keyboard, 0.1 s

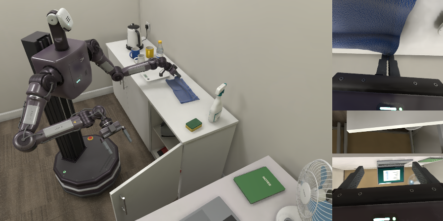R -214 926 819, 56 57 -60, 73 0 68, 110. L 134 1023 1685, 68 70 22, -31 0 95, 4. Camera 1802, 2 64 77, 100 -2 0

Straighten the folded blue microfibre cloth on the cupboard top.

L> d4 f4 w2
